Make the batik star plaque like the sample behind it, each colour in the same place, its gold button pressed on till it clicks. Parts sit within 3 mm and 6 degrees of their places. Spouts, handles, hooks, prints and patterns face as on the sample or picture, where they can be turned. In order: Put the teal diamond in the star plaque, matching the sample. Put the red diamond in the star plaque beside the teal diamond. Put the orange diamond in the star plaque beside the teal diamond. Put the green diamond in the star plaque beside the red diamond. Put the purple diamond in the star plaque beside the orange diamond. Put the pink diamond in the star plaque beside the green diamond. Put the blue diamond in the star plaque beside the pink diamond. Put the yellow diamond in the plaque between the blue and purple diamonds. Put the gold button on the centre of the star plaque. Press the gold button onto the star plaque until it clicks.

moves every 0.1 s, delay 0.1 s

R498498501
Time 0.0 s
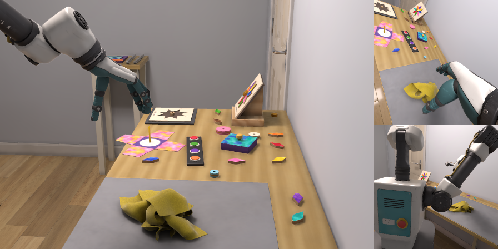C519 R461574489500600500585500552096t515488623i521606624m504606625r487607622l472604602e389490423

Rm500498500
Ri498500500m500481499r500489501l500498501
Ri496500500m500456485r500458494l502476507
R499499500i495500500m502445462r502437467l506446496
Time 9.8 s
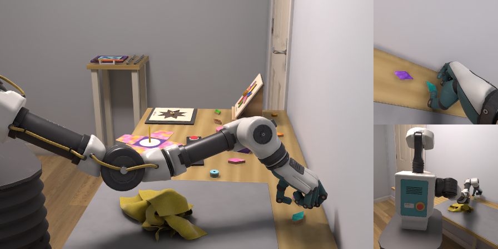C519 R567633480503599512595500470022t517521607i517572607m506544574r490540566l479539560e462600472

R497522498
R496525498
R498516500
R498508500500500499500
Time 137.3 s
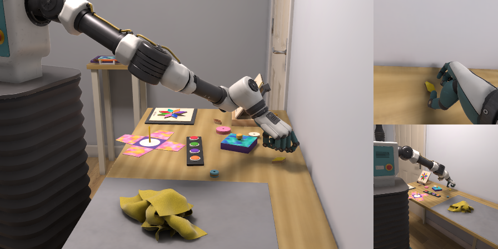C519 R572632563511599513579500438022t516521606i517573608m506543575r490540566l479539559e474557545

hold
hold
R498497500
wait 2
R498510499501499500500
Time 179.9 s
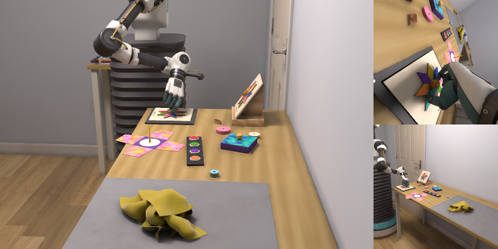C519 R484636678463593494516500401011t518528607i518564608m507545563r490543556l478542551e421565694

R500498501501510491500m500500502r500499502l500499501
R500499501501508493500m500499503l501499502
Rr500499502
R501500502
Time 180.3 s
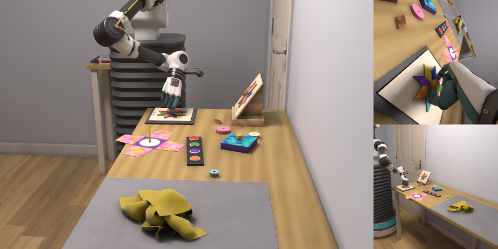C519 R483636678474596499503500400012t518528607i518564608m507544565r490542558l478541552e426552683

hold
hold
hold
hold
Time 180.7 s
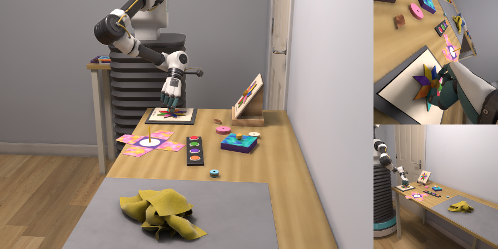C519 R483636678474597500503500400011t518528607i518564608m507544566r490542559l479541553e427551683

hold
R501499500
hold
R502500501
R502501501
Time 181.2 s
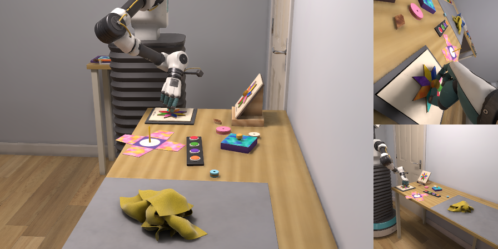C519 R483636678474597500503500400011t518528607i518564608m507544566r490542559l479541553e428550681

R501501501
R501501501
R501502502
R501502502
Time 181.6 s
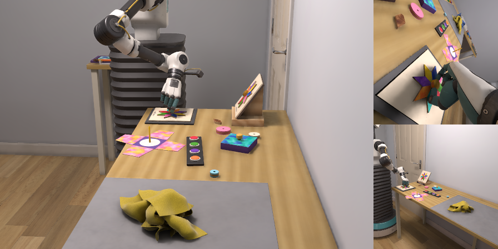C519 R483637678474597500503500400011t518528607i518564608m507544566r490542559l479541553e426553683

hold
hold
hold
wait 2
Rt500501500i500498499
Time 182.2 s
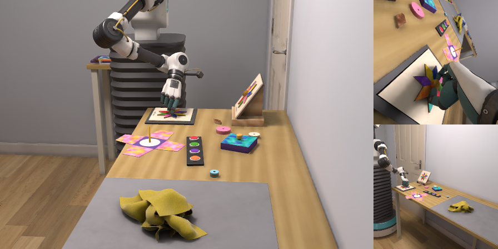C519 R483637678474597500503500400011t518528607i518564608m507544566r490542559l479541553e424556686

R501498501t500501500i500499500
R501495500t500498500i500502500
R502491501t500495500i500504500
R502490504t499492500i499508499m500500502r500500502l500500502e531463472
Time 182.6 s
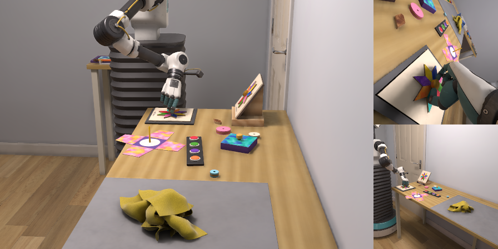C519 R483636677474597499503500400013t518527607i518566608m507544566r490542559l479541553e426553684

R502490509m500500505r500500503l500500503e528471479
R501493510t499498499m500500506r500501503l500500503e497503503
R501496510i499501500m500500505r500500502e470535526
R500498511i500499500m500500503r500500502l500500502e463548536
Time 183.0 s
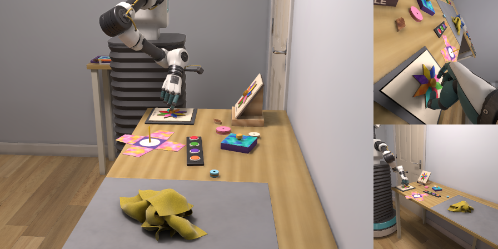C519 R484633680474597500503500400023t517520607i517573607m507544571r490542562l478541556e434543676

R500499511i500499500m500500502e474540532
R501500510r500500502e483531527
R502501508r500499501l500499501e489525522
R502502505r500499501e493515514
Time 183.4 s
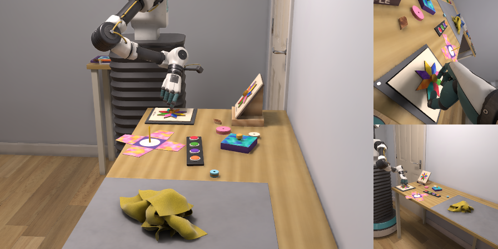C519 R483633684474597500503500400022t517521606i517572608m507544574r490542564l478540558e421559690

R501503502r500499501e497508508
R500505501l501500501e498505505
R499506500500501501500r500499501l501500501e499504504
R498507500501501501500e499502502
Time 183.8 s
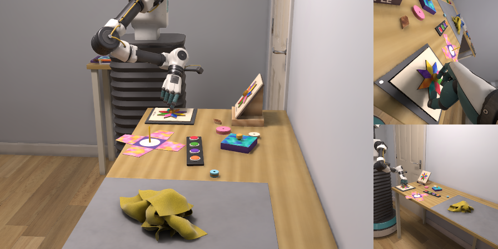C519 R483634684474597499503500400022t517521606i517572606m507544574r490541565l478539559e419564695

R497508500502501501500
R496510500502501501500i499502504
R496512500503501502500i499503505
R495513500i499504506
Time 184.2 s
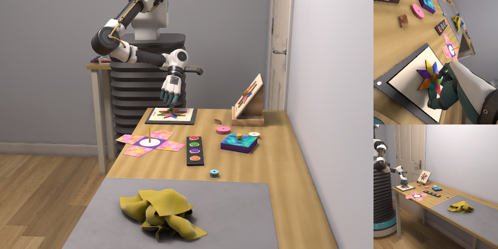C519 R483635683474597499502499400021t517521606i517570603m507544574r490540566l479539559e419565695

R496511501i498505507
R497508502503501501500i498506508
R499504503502500501500i498506509
R501500503501500500500i498507509
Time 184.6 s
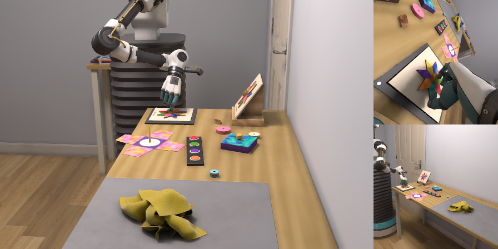C519 R483635683474597499502499400021t517521606i517570604m507544574r490540566l479539559e419565695

R502498504501499500500i498507509
R501496503i498507507
R500497500i499507505
R500498496
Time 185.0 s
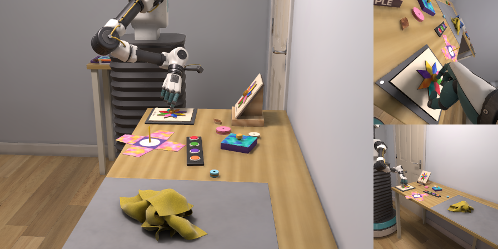C519 R484633684475597498503499400023t517521606i516573611m507544574r490540566l479539559e419565695

R501499494i499505500
R501500492
R501500491i500499497e536450458
R502501493i501495496e543450461
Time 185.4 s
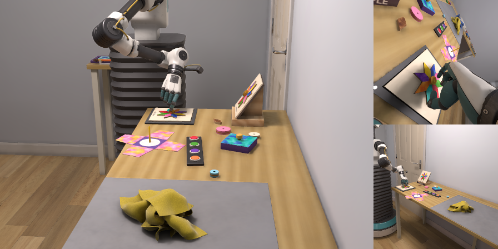C519 R483633681474597499503500400025t517521606i515578612m507544574r490540566l479539559e424555686

R502504494i501495496e517483486
R502507495e485518513
R500508498
R500507501
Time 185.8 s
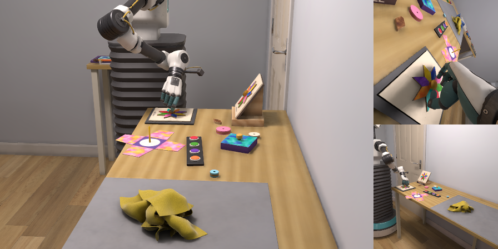C519 R484635678474597499503500400022t517521606i517573608m507544574r490540566l479539559e431546679

R500505502
R501503501
hold
hold
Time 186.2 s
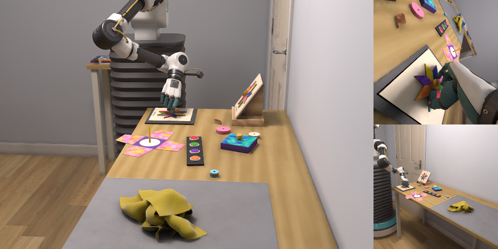C519 R483637678474597499503500400022t517521606i517573608m507544574r490540566l479539559e424557687

hold
Ri500498500
Rt500503500i501495500
hold
Rt500504500i500495500
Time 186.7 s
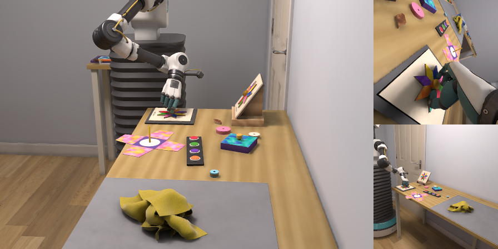C519 R483637678474597499503500400019t517522606i517569608m507544574r490540566l479539559e423557687

Rt500503500i500495500
Rt500503500i500495500
Rt501503500i500501500
Rt500499500i500499500
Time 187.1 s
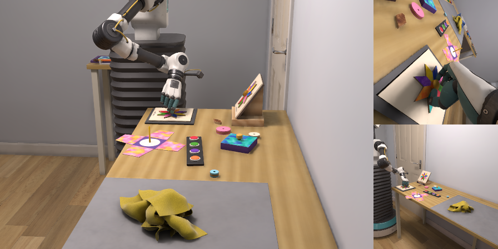C519 R483637678474597499503500400014t517526606i517566608m507544574r490540566l479539559e423557687

Rt500501499i500497499
Rt500503499i501494498m500500497r500500497l500500497
Rt500505498i501494497
Rm500500497r500500497l501500497
R502498501t501506499i501493498m500500497r500500497l501501498
R502497501m500500497l501501498
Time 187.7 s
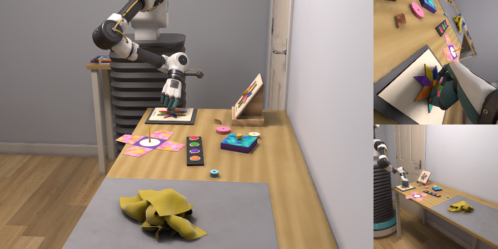C519 R483637678474597499503500400011t517528606i518564607m507544570r490540563l479540556e423557687

R501496501m500500497r500500497l500500498
Rt500505497m500500497r500500497l500500498
hold
Rt500503498i501494498m500500497r500501497l500501498
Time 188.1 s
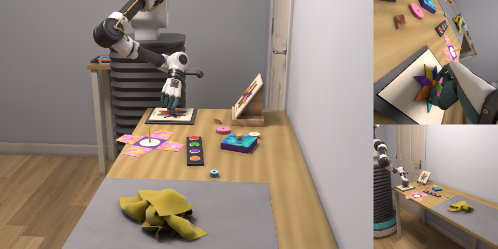C519 R483637678474597499503500400011t517528607i518564608m507544567r490540560l479540554e425555685

Ri501494497m500500497l500501498
Rt500504498m500501498
Ri502493496m500501498r500501499l500501499
hold
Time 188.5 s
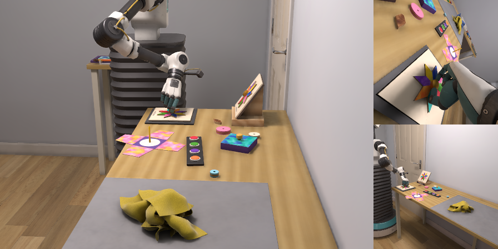C519 R483637678474597499503500400011t518528607i517564608m507544564r490541557l478541552e425555685

Rr499502499
Ri501493497
hold
R502499502
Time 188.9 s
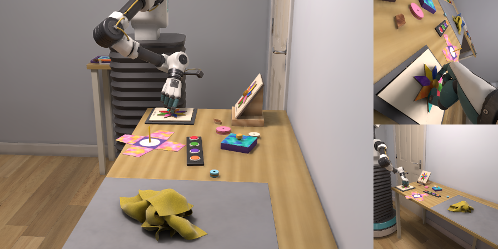C519 R483637678474597499503500400011t518528607i518564608m507545562r490543556l478542551e425555685

R502500502
R502500501
R502500501
hold
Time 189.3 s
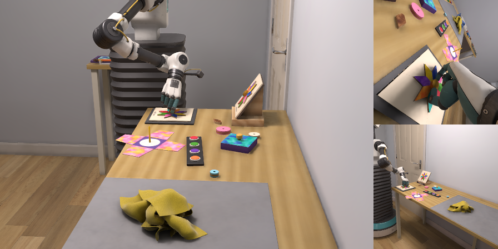C519 R484637678474597499503500400011t518528607i518564608m507545562r490543556l478542551e424556686

hold
R502500501
R502501501501500500500t500502499i500497499
Rt500499500i500501500
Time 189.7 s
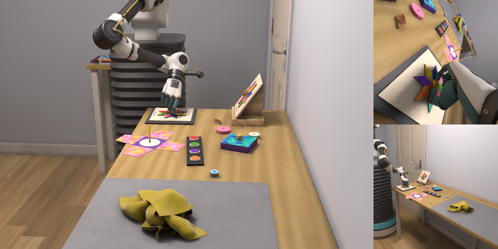C519 R484637678474597500503500400011t517528607i518564608m507545562r490543556l478542551e424557687

R501500501t500497500i500502500
Rt500495501i500504500
R501497502t499488501i499514500m500499504r500498502l500499501
R502492504500499501500t498484509i497527513m500498507r500498506l501498505
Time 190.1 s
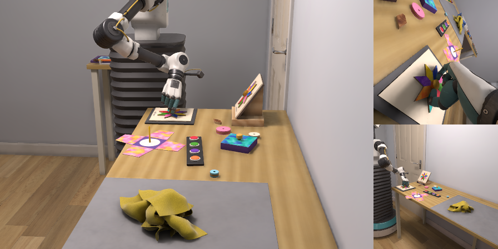C519 R484637678474597500503501400020t517522608i518570608m507544563r490542556l478542551e425555685

R503486507500497501500t498483515i497526516m500498507r500500505l500499503
R506481515500496500500i499514512m500500506r500500503l501499505e513480485
R508479522500495501500i500505505m499501505r500500502l501499504e490514511
R510480526500496500500t500499502i500496501r500500502e470551541
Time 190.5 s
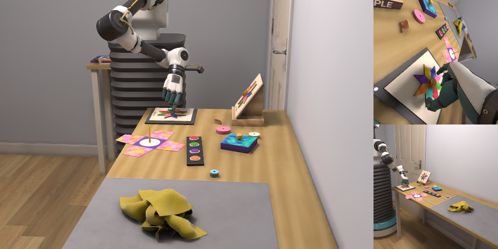C519 R486631682474597499508501400048t515505622i515594624m507543572r490541562l479540557e427550682

R509483526500496500500t500499501i500496500r500500502l500499502
R509486525500496500500m500500501r500500502
R511486528500496501500r500500502l500500501
R512485531500496501500r500500502
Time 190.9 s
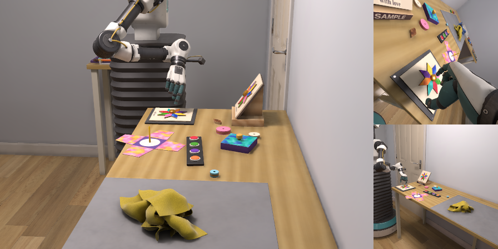C519 R488625690474597497512501401047t515504623i515590624m506544574r490541564l478539559e420568698

R513485534500496501500
R513485535499495500500r500499501
R512487532499495500500
R510489527500496501500
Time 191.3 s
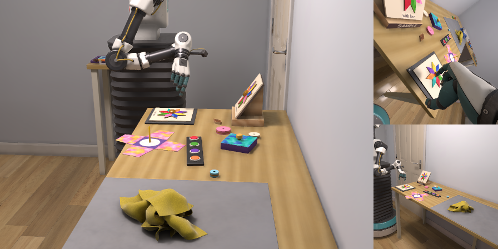C519 R494619705474596495519500402048t515504623i515590624m506543574r490540566l478539560e425595739

R507492519
R505495511500499500500
R503498505
hold
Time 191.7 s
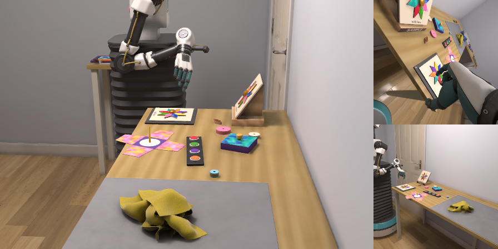C519 R496617710474596495521501402048t515504623i515590624m506543574r490540566l478539560e430598750

hold
hold
hold
hold
